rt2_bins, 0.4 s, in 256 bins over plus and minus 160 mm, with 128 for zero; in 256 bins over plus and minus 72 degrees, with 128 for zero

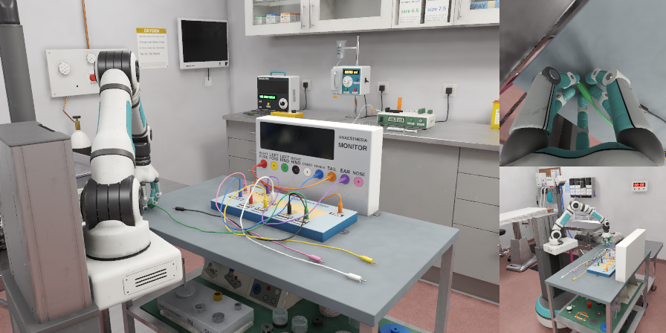R 346 491 16, 0 1 -100, 15 -99 -1, 26, tips 0 -22 146, 20 -7 147, 12 16 147, -13 16 147, -20 -7 146. Base. Camera -259 -909 537, 59 77 -26, 79 -61 -2

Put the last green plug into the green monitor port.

0 128 127 132 156 133 129 217 128 128 128 128 128 128 128 128 128 128 128 128 128 128 128 128 128 128
